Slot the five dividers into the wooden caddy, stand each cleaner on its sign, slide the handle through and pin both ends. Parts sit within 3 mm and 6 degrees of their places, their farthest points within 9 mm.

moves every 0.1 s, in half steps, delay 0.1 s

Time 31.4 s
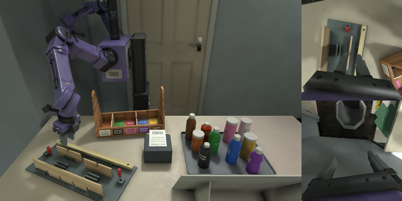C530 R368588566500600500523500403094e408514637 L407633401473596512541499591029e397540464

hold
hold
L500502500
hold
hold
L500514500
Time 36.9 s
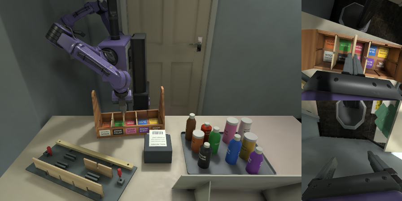C530 R368588566500600500523500403094e408515637 L462632459497596529599500510005e396537468

L498520501
L500524500
L500532500
L500540500
L500550500499500498500
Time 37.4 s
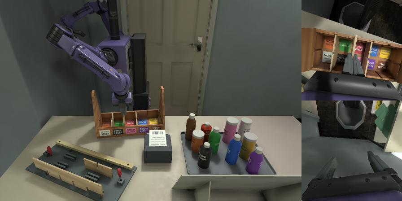C530 R368588566500600500523500403094e408515637 L462636459497596529599500510005e398538466

L500556500
L500556500
L500550500500500500500
L500534500
hold
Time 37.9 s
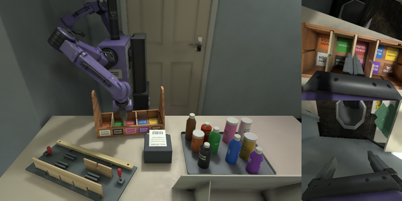C530 R368588565500600500523500403094e408515637 L462647459497595530599500510005e401541460

hold
hold
hold
L500502500
L500502500500500500524
hold
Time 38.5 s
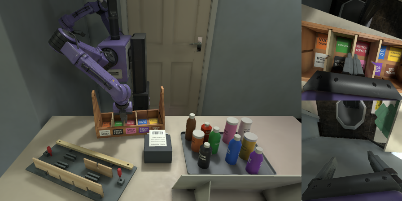C530 R368588566500600500523500403094e408515637 L462648459497596529599500510005e402541460

hold
hold
L500494500
L500472500
L498446494500498500500e477486523
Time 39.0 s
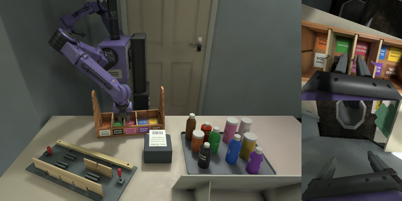C530 R368588565500600500523500403094e408515637 L461648459497596529599500510029e401541461

L490432465500486500500
L481434431500472500500
L474448399502460499500
L471462381502454499500
L469474374501450502500
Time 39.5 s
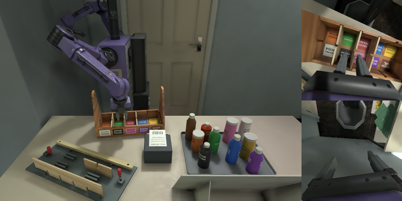C530 R368588566500600500523500403094e408514637 L459637448493596529597499525029e400538463

L468482370500450500500e534512472
L466484370500448500500e535516469
L466486370500448500500e537520469
L466486370498448501500e541520468
L466488370498448501500
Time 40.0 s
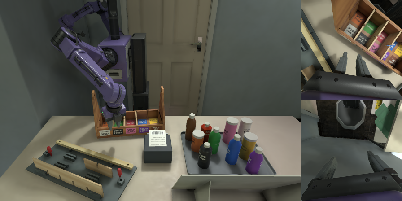C530 R368588566500600500523500403094e408515637 L452633422484595526583499556029e407541457

L465486368498448501500
L465486368498448501500e541538461
L467488368498448501500e537550461
L468494372498450501500e532562458
L472510385498456501500e530568460
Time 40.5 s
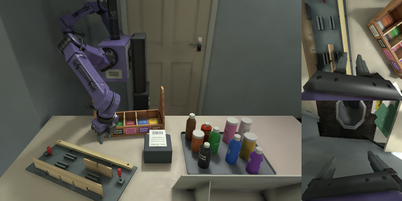C530 R368588566500600500523500403094e408515637 L446630396477596518558499581029e415549450

L476524407498464501500e530564465
L485534440498476501500
L491536467
L497526488
L499516496
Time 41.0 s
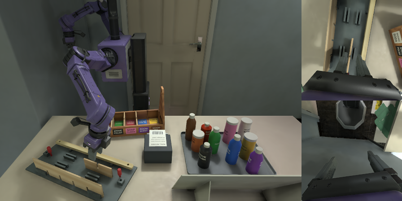C530 R368588565500600500523500403094e408514637 L442635381474596513541499591029e419558445

hold
hold
hold
hold
L502514499
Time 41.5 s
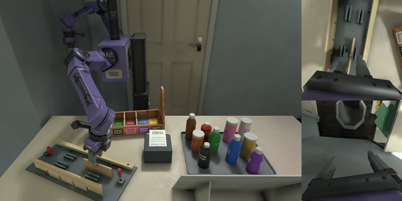C530 R368588565500600500523500403094e408514637 L442636381473596513541499591029e420559445

L502528499499498502500
L502544499
L502552499
L501552502500500500500
L501548502
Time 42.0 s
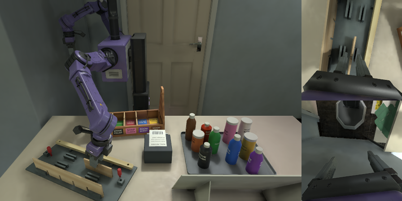C530 R368588565500600500523500403094e408514637 L443644381472595512540500591029e421562444

L500534500
hold
hold
hold
hold
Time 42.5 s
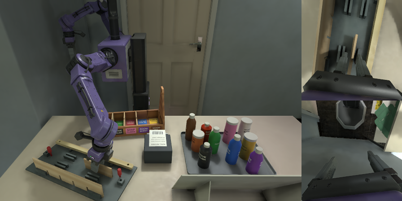C530 R368588565500600500523500403094e408514637 L443648381473595512540500591029e422564443

L500498500500500500471
hold
hold
hold
L500496500
L501474502
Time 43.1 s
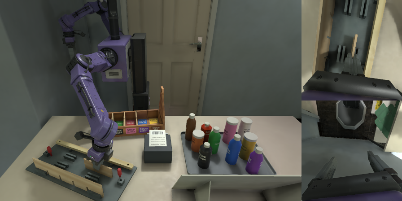C530 R368588565500600500523500403094e408514637 L443648381473595512540500591005e422564443

L501446504500502500500
L512418521500508500500
L524406543500516500500
L546412574500526500500
L562430597500536500500e468446528
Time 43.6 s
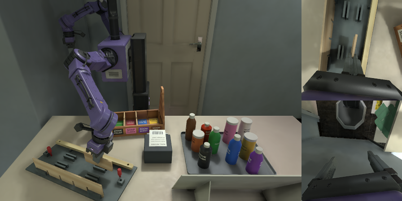C530 R368588565500600500523500403094e408514637 L445636384473596513545500589005e418555446

L574452616500542500500e468458526
L579470625502546499500e469472521
L582480629502548499500e472480518
L582486631502550499500e477488513
L582490631502550499500e479496508
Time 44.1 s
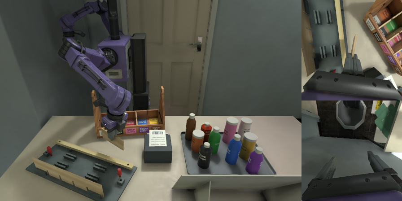C530 R368588565500600500523500403094e408514637 L459628407478596519568501573005e412549451

L585492632502548499500e483502505
L585492632502548499500e487510499
L585492632502548499500e491516496
L584492630502550499500e495522491
L584492630502550499500
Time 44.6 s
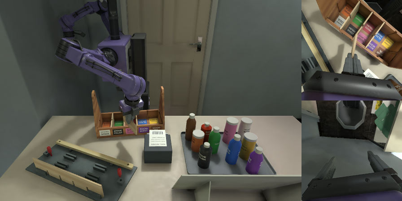C530 R368588565500600500523500403094e408515637 L475626432486596525588501547005e410550451

L584494630502550499500
L583498626502548499500
L572512611502542499500
L561526591501534498500
L540534560501522498500
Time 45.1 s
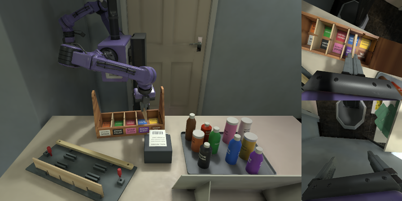C530 R368588566500600500523500403094e408514637 L490626454493596528598501519005e412555448

L522536533
L508526512
hold
L501506502
hold
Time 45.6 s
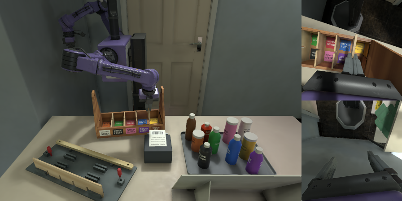C530 R368588565500600500523500403094e408514637 L494631462497595530600500510005e415558446

hold
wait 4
L502506499
L501512498502498499500
L501520498
L500524500
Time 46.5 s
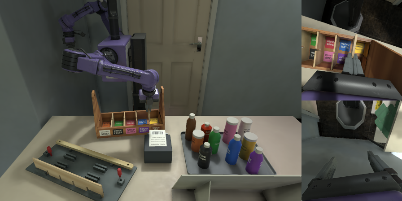C530 R368588566500600500523500403094e408514637 L495633462497595530599500510005e415559446

L500532500
L501540502
L500550500
L500556500
L500556500
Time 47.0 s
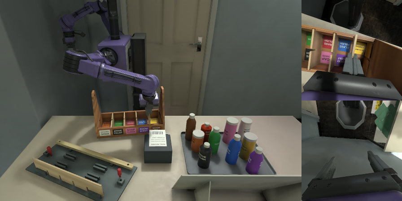C530 R368588566500600500523500403094e408514637 L495640462497595531599500511005e417561445

L500552500
L500536500
hold
hold
hold
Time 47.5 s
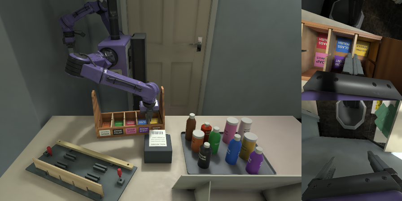C530 R368588566500600500523500403094e408514637 L495648462497595530599500511005e419563444

hold
L500502500500500500524
hold
hold
hold
